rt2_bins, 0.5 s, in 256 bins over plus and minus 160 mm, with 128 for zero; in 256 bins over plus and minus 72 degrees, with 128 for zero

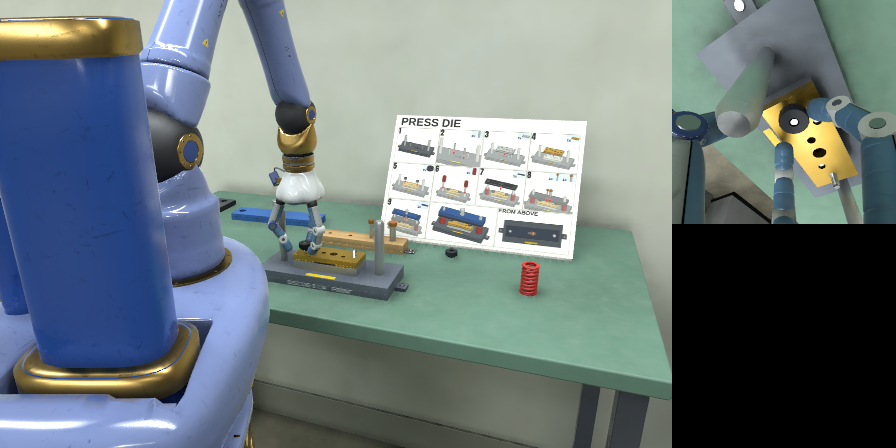R 336 -157 72, -1 -1 -100, 17 -99 1, 43, tips 0 -29 147, 26 15 147, -25 15 147. Base. Camera -652 -258 469, 94 3 -34, 3 -100 -3

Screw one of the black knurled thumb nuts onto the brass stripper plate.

0 103 128 128 128 128 128 201 128 128 128 127 127 128 128 128 128 128 128 128
